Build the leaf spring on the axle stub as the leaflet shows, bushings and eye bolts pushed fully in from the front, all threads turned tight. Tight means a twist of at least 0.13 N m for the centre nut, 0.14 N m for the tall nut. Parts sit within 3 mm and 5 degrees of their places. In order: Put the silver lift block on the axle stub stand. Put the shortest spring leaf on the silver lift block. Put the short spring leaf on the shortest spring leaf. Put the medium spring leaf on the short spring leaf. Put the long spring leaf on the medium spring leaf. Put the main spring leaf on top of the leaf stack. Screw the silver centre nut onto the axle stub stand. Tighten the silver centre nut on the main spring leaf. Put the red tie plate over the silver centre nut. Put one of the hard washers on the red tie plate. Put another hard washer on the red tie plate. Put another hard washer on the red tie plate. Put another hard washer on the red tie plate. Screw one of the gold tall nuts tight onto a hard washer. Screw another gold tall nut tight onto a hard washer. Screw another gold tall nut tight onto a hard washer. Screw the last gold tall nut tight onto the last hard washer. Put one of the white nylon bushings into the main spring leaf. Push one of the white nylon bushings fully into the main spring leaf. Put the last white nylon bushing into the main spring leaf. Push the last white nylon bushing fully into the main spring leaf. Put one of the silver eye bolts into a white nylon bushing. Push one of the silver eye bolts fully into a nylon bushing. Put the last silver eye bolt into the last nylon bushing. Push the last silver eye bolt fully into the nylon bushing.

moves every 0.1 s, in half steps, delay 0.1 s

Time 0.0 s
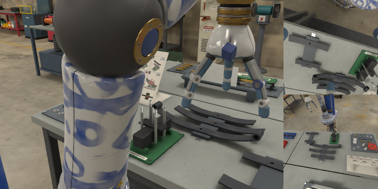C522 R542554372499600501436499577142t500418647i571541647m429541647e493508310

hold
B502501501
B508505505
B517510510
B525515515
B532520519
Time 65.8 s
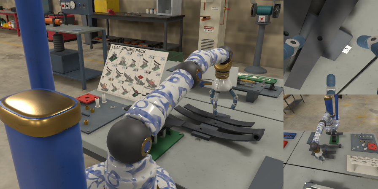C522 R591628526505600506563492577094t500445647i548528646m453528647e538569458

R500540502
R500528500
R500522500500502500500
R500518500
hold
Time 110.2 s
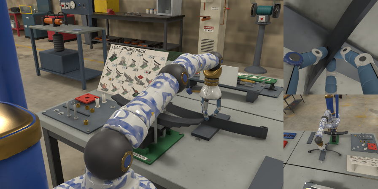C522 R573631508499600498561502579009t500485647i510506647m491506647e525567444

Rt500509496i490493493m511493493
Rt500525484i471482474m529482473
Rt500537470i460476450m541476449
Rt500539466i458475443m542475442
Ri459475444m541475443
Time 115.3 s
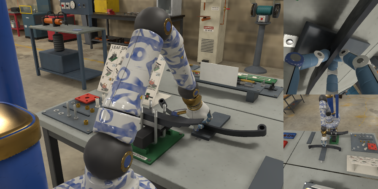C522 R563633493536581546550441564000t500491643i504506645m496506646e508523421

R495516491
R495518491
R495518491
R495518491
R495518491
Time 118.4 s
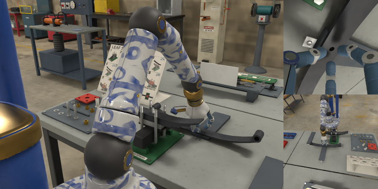C522 R559634488524591532556460573023t500483645i518511647m482510646e504523423

R496498496489500507500e493508513
R496498498491500507500t500499500
R498496498491500507500
R498488496491500507500
R498478498491500507500
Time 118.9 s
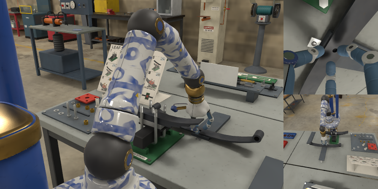C522 R558634487518595524558470576026t500479646i518511647m482510646e503525425

R500466500491500507500
R504458504489502509500
R507454509487500511500
R507456511487500511500
R505472507491500507500
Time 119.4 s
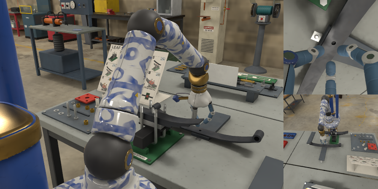C522 R558625487511598515560481578026t500479646i518511647m482510646e503525426

hold
R500498500
hold
hold
hold
R500496500500490500500t500494500i505503500m495503500
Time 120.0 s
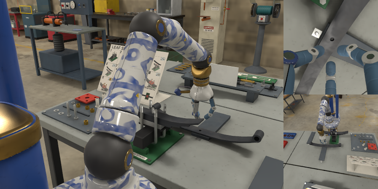C522 R559621488508599511561486578026t500479646i518511647m482510646e504526427

R500494500500480500500t500488500i510506500m490506500
R502494500498470500500t500484500i514508500m486508500
R502494498498464502500t500482500i516509500m484509500
R500494500498462502500t500482500i516509500m484509500
R500492500500462502500t500482500i516509500m483510500
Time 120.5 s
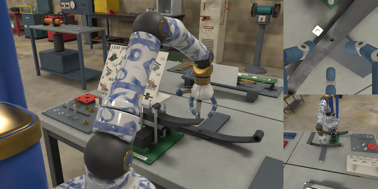C522 R559620488505599512541487590062t500460646i534519647m467519647e506526426

R500494500498462502500t500482500i517510500m483510500
R502494500498462500500t500486500i514508500m486508500
R502494500498462500500
R500494498500460500500
R498496498498460502500
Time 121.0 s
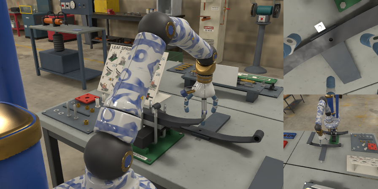C522 R559618488501599511507489599108t500438647i554531647m446531647e510526424

R498496498498462502500
R500496500498462500500
R500498500498462500500
R500498498498462500500
R498498498500462500500
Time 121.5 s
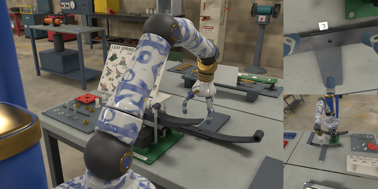C522 R559618487497600509472491595109t500438647i554531647m446531647e513527423

R498498498500462500500
R498500498498462500500e504504504
R498500498498462500500
R496500500498462500500
R498500498498462498500
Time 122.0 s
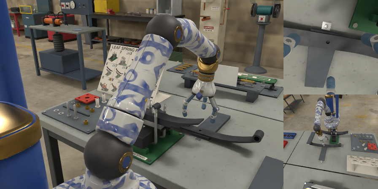C522 R558617487495600506440492580109t500438647i554531647m446531647e515528423

R498502498498462498500
R498502496500462500500
R496502496500462500500
R496502498498462498500
R496504498498460498500
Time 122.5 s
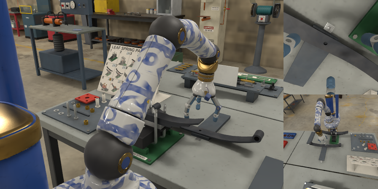C522 R557618486494600504416493554109t500438647i554531647m446531647e517528422

R496504496500462500500
R496504496500462500500
R496504498500462498500
R496504498500462498500
R498504498500462498500
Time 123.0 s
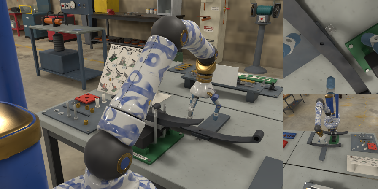C522 R556619485495600501402495521109t500438647i554531647m446531647e518529421

R498504498500462498500
R498504498498462500500
R498504498500462500500
R498506498500462498500
R498504498500460498500
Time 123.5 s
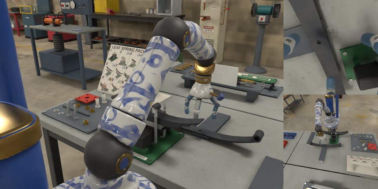C522 R556620485496600500401496486109t500438647i554531647m446531647e520529421

R498504498500460498500
R498506498500462498500
R498506498502462498500
R498506500502462500500
R500504500500462500500
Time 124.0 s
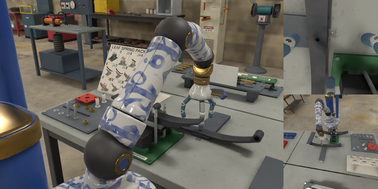C522 R556622484499600499412498452109t500438647i554531647m446531647e521529419

R500506500500462498500
R500506498502462498500
R498504498502464500500
R500504500502470500500
R500506500500478500500
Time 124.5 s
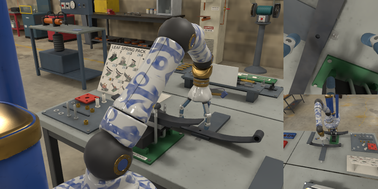C522 R555623484500600500434499425109t500438647i554531647m446531647e523529418

R500504500500488500500
hold
hold
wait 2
R498520500
R498542502
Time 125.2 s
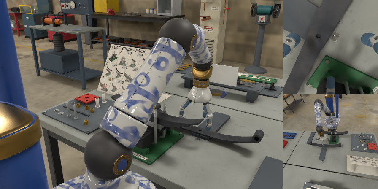C522 R555624484500600500439500420109t500438647i554531647m446531647e524530418

R498552502
R498548502e515518508
R498536502e514516503
R500526500
R500520500500498498500
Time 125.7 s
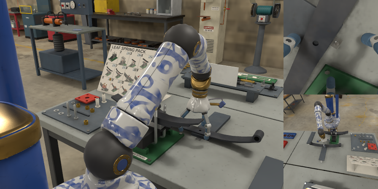C522 R555635485500600500439500421109t500438647i554531647m446531647e527534420

R498516498
R493510493
R489506487t500506500i498499500m502499500
R491506487500500500500t500506500i497498500m505498500
Rt500505500m506499500
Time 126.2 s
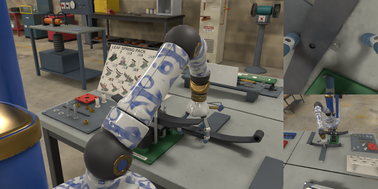C522 R554638484500600500440500420110t500436646i554531647m446529646e527534420

Rt500504501i496498500m506499501
Rt500504501i496498500m505498500
Rt500504501i496498500m505498500
Ri496498500m504498500
Ri496498500m504497500
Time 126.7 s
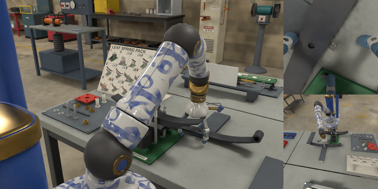C522 R554638483501600501440502420101t500434646i549528647m454527647e527533419

Ri496498500m504497500
Ri496498500m504497500
Ri496497500m504498500
Ri496497500m504498500
Ri496497500m504498500
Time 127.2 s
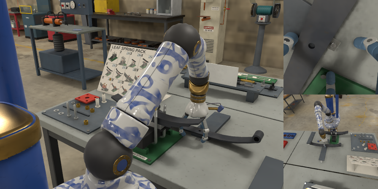C522 R554638483501600501440502420092t500434646i543525647m460523647e527533419

Ri496498500m504498500
Ri496498500m504498500
Ri495498500m504498500
Ri495497500m504497500
Ri495497500m504497500
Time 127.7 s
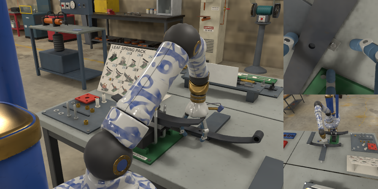C522 R554638483501600501440502420083t500434646i537521647m465520647e527533419

Ri495497500m505497500
Ri495497500m505498500
Ri495497500m505498500
Ri495497500m505498500
Ri495497500m504497500
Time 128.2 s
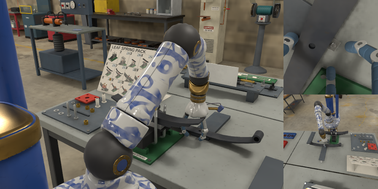C522 R554638483501600501440502420072t500434646i530517647m472517647e527533419

Ri495497500m504497500
Ri495497500m504497500
Ri495497500m505497500
Ri495497500m505498500
Ri495497500m505497500
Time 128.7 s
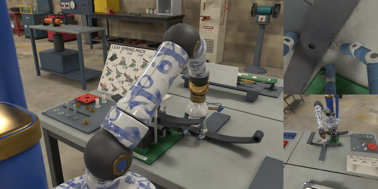C522 R554638483501600501440502420062t500434646i522513647m478513647e527533419

Ri495497500m505497500
Ri495497500m505497500
Ri495497500m505497500
Ri495497500m505497500
Ri495497500m505497500
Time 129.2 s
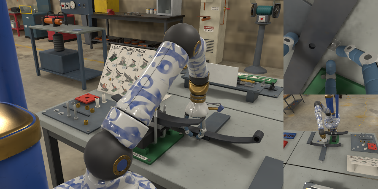C522 R554638483501600501440502420051t500434646i515509647m485509647e527533419

Ri495497500m505497500
Ri494497500m505497500
Ri494497499m505497499
Ri494497499m505497499
Ri495497500m505497500
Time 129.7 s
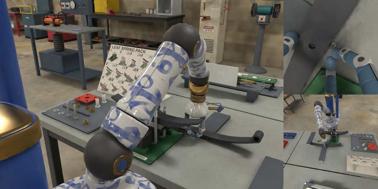C522 R554638483501600501440502420040t500434646i508505647m492504647e527533419

Rt500521500i487492491m513493491
Rt500540496i470482472m530483473
Rt500555486i459477448m541478449
Rt500554482i458480445m542481446
Rt500553481i457480444m542480445
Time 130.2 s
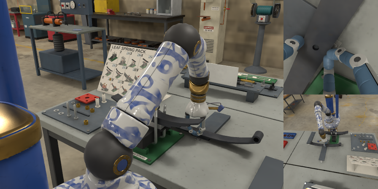C522 R554638483501600501440502420027t500445646i504499644m495499644e527533419

Rt500552482m542479445
R498508498t500543484i458479444m542479446
Rm542479445
hold
Rm542478445
